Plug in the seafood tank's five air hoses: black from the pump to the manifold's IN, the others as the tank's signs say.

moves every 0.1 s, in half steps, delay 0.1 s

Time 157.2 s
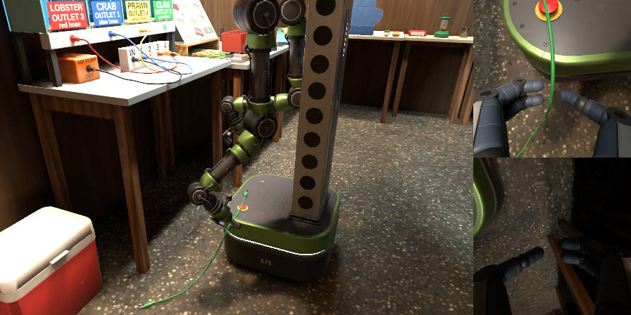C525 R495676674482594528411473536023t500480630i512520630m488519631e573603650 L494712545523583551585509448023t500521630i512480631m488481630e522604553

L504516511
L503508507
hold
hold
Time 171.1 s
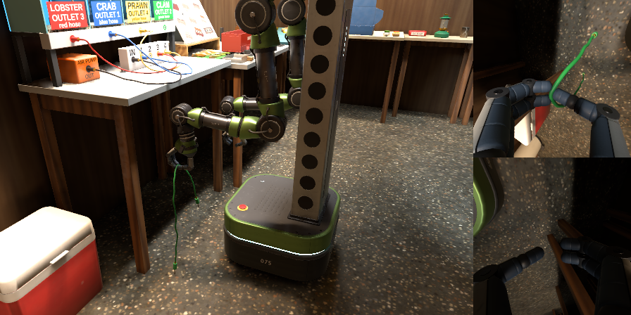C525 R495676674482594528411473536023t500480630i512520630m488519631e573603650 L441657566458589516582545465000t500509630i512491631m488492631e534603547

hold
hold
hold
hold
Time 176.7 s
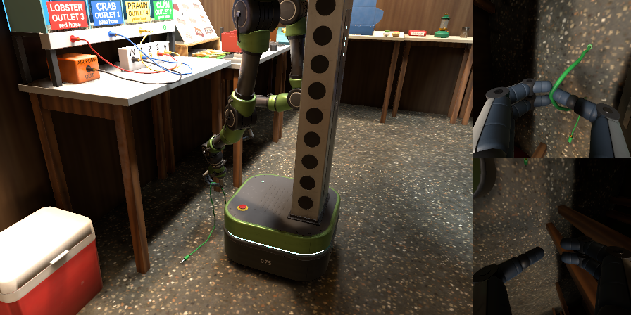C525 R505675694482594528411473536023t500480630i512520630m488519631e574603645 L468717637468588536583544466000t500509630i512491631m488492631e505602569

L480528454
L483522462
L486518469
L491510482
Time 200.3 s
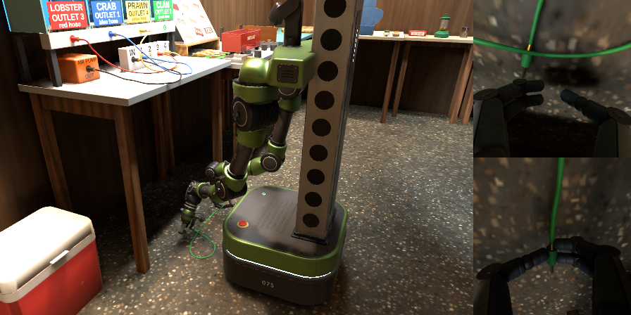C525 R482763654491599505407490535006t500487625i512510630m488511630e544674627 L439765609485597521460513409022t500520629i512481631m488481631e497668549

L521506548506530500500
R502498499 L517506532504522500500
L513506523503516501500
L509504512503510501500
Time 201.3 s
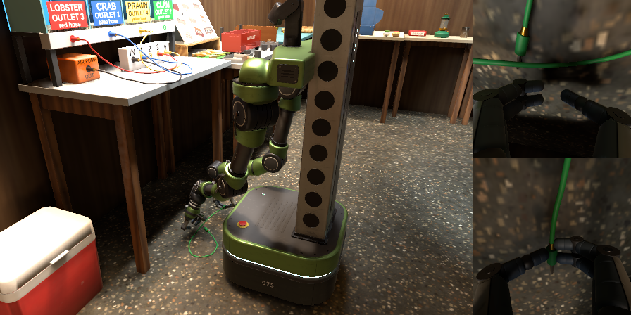C525 R483762654489599500406490534006t500487625i512510630m488511630e546675627 L444767618489596527442516420022t500520629i512481631m488481631e498667553

L500470500
L502454499500506500500
R498498501 L507444502498510501500
R486498503500502500500 L520444503496516501500
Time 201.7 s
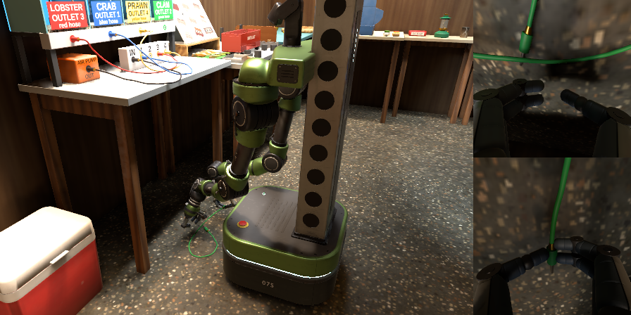C525 R483762654489599500406490534006t500487625i512510630m488511630e546675627 L444763618489596527441516421022t500520629i512481631m488481631e499669550

R469498508500506500500 L536454505496520501500
R451496513501510502500 L550470508496522500500
R438494516501512502500 L560486511496524500500
R432494518500514500500 L565500511496524500500
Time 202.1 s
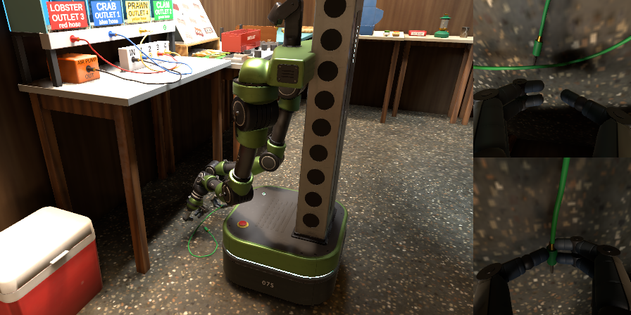C525 R480762655489599501407490536006t500487625i512510630m488511630e542674629 L448755618491596526434514426022t500520629i512481631m488481631e504671545

R430494519500514500500 L562510510496524501500
R439494515500512500500 L550526508496524501500
R451494513500510500500 L537542507496522501500
R471496507 L520548503497516499500
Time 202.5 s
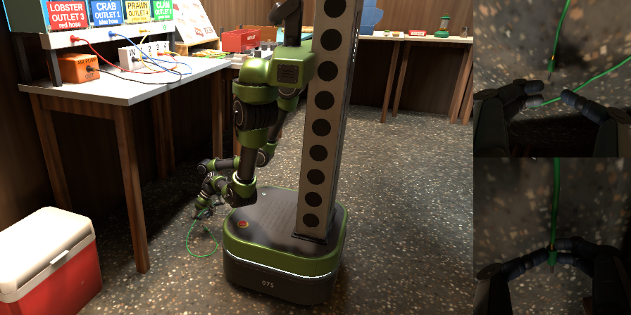C525 R467762658489599502411489544006t500488625i512510630m488511630e530670634 L460756620495597524423511437022t500520629i512481631m488481631e508672542

L509544501
R496498501 L502534499
R498498501501500502500 L500528500
L500516500
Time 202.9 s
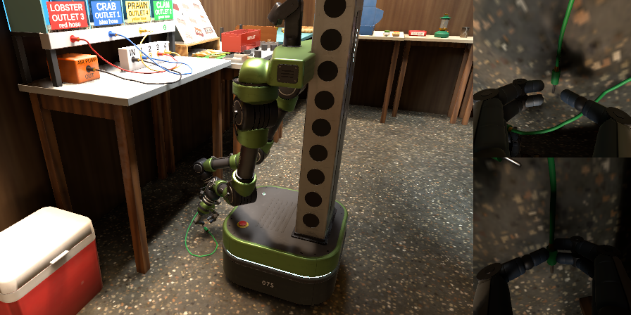C525 R463761659489599502412490546006t500487625i512510630m488511630e525669635 L462764621497597523419511443022t500520629i512481631m488481631e507671545

L500508500
hold
hold
hold
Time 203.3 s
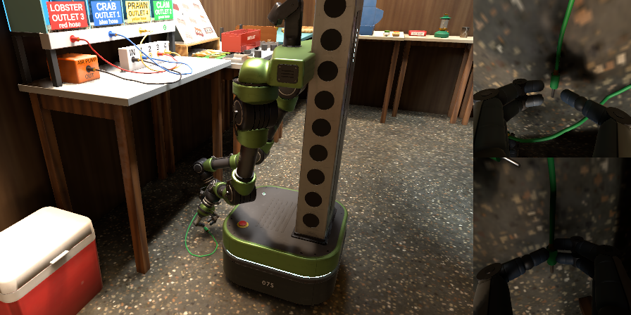C525 R463761659489599502412489546006t500488625i512510630m488511630e526669635 L462766621497597523419511443022t500520629i512481631m488481631e507671546

R502494499 L500494500
R502484499e498486501 L500484500e500486500
R500474500e498474501 L500474500e500474500
R500474500e496470501 L500472500e499470503
R500484500
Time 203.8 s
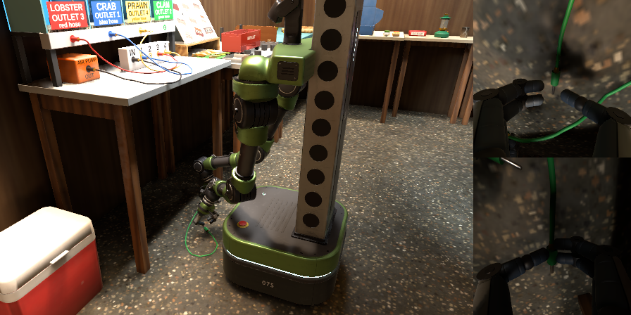C525 R463759659489599502412489546006t500488625i512510630m488511630e526667635 L462763621497597523419511443022t500520629i512481631m488481631e507669546

hold
hold
L502520495497500497500
L503540492495500493500
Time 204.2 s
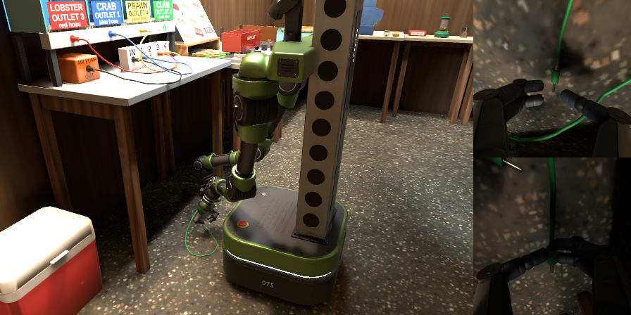C525 R463757659489599502412489546006t500488625i512510630m488511630e526665635 L462762621497597523419511443022t500520629i512481631m488481631e507667546

L503550492495500493500
L502546495
L501540497
L500534500
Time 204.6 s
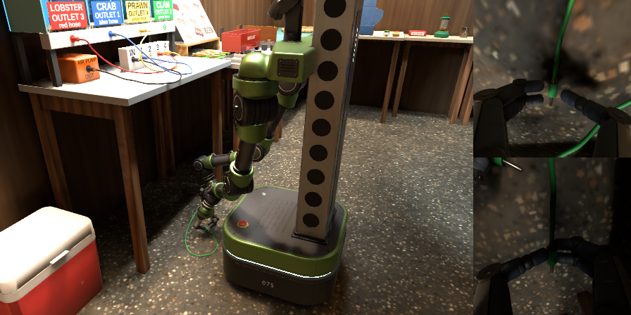C525 R463757659489599502412489546006t500488625i512510630m488511630e526665635 L463770619500598520419512443022t500520629i512481631m488481631e504665552

L500526500
L500518500
L500510500
hold
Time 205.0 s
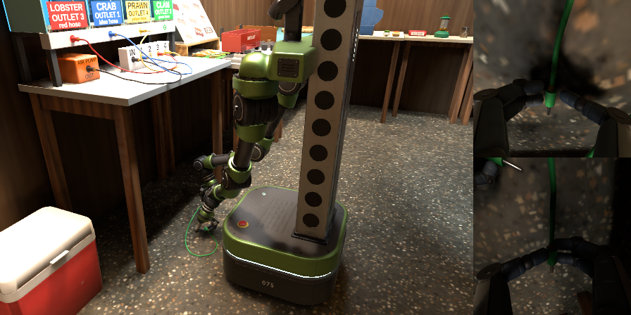C525 R463757659489599502412489546006t500488625i512510630m488511630e526665635 L463775619500598520419512442021t500519628i512481631m488481631e502662557

hold
Lt500502503
Lt500503504
Lt500499503i500504500m500504500
Lt500498503i500505500m500505500
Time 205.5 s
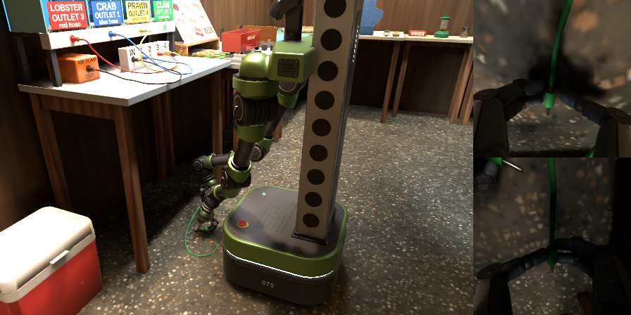C525 R463757659489599502412489546006t500488625i512510630m488511630e526665635 L463775619500598520419511442021t500519627i512481631m488481631e501662558

Lt500498502i500505500m500505500
Lt500497502i500505500m500501500
Li500505500m500499500
Li500505500
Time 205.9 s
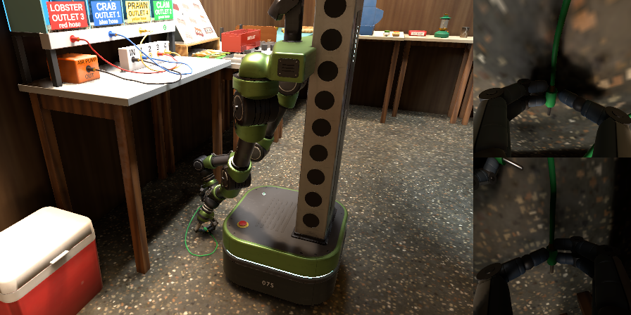C525 R463757659489599502412489546006t500488625i512510630m488511630e526665635 L462775619499598520419511442015t500517628i512486631m488485631e502662558

Lt500497501i500501500
Li500499500
hold
Lt500497502
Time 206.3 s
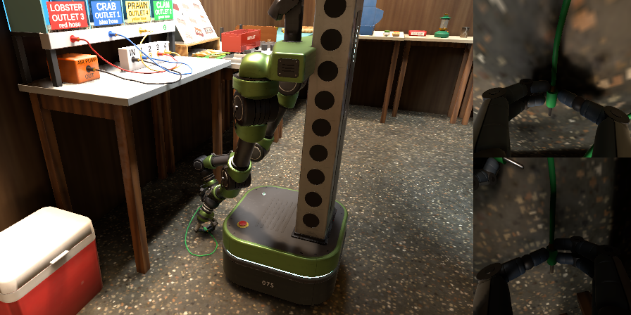C525 R463757659489599502412489546006t500488625i512510630m488511630e526665635 L462775619500598520419511442013t500516628i512488631m488484631e501662558

hold
hold
Lt500501500i500502499m500502499
Lt500498499i500504498m500503498
Lt500496498i500505498m500505498
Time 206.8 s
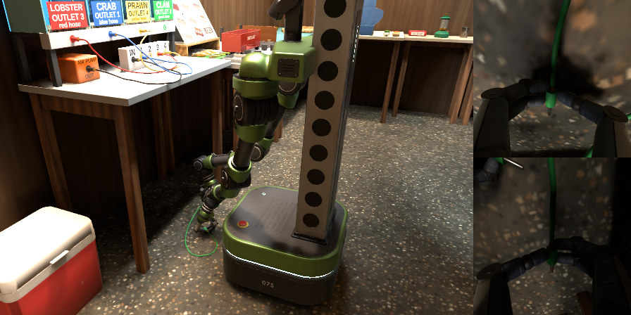C525 R463757659489599502412489546006t500488625i512510630m488511630e526665635 L462775619500598520419511442012t500515628i512488631m488484630e501662558

Lt500496499
hold
hold
L504494500t500491496i500507496m500507497
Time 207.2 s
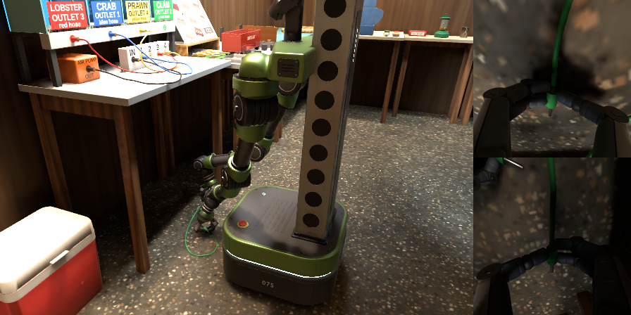C525 R463757659489599502412489546006t500488625i512510630m488511630e526665635 L463775619500598520419512443010t500515627i512490630m488487630e501662558

R501498502 L504482500t500483489i500514492m500513493
R506496509503492501500 L502466499t500478483i500518488m500518489
R510492520503482503500 L500452500t500482487i500516490m500515491
R516488530506470504500 L499434498500496500500t500487492i500514492m500513493
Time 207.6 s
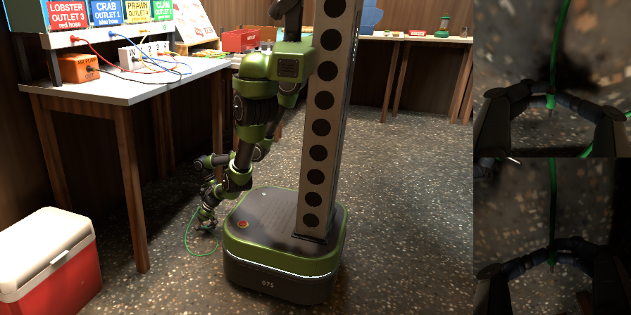C525 R463757660488599503411488544006t500488625i512510630m488511630e526665635 L463772620500598520419512443006t500511625i512490630m488487630e503663555

R521482537506464504500 L501420497503488501500
R524478538509460505500 L503412497505480502500t500486492i500515491m500514492
R527474537509458505500 L502412495505474502500t500484489i500517489m500516490
R528472534509456507500 L502412495505470502500t500482487i500519488m500518489
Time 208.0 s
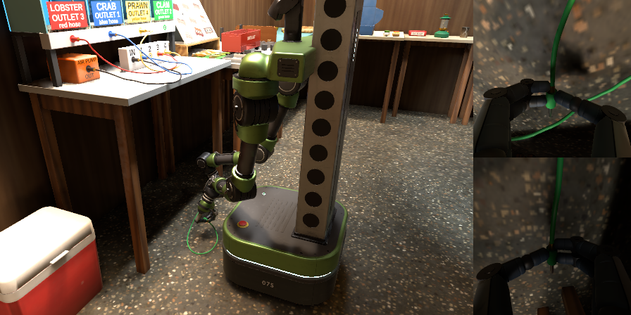C525 R467754666485599503404484523006t500488625i512510630m488511630e531667634 L463758619498598522424512437006t500511625i512489630m488487630e507667545

R530470531509456505500 L503412492506468504500t500481486i500520487m500519488
R532468526509458505500 L505410491506468504500
R533464524509458505500 L506412489506468504500
R533464519509458507500 L509412486507468502500
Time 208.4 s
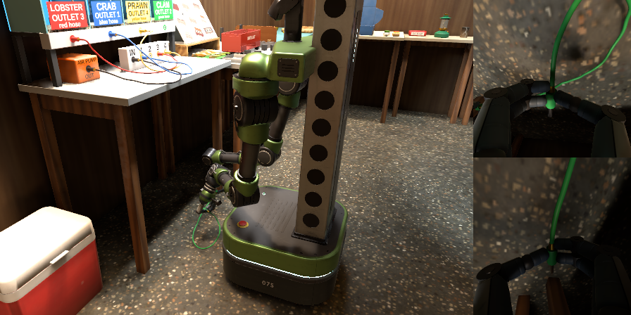C525 R472749672480598503402480496006t500488625i512510630m488511630e539669632 L464742618491597524437513424005t500511625i512489630m488487630e510669539

R533462517509458507500 L512416482507468502500
R534462515509458505500 L513424480505472502500
R535462512509458505500 L517436478503476503500
R534462510509458505500 L520450479503480503500
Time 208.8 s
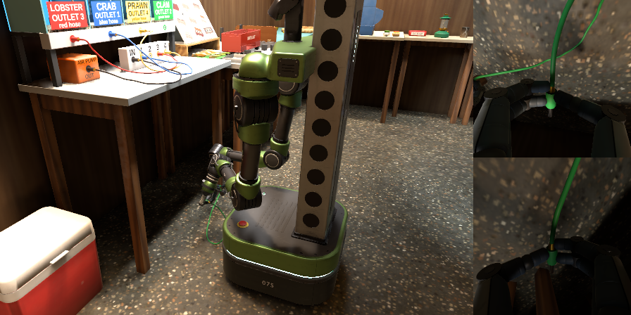C525 R478742675476597502407478470006t500488625i512510630m488511630e548671627 L465728615485595526452516414005t500511625i512489630m488487630e512670535

R535462508509458505500 L524464478503482503500t500483488i500519488m500518490
R535460506509458505500 L522476479505486502500t500485491i500516490m500515492
R536460503509456507500 L519484482504490500500t500487493i500515492m500513493
R535460501507456508500 L513492489i500515491m500514492
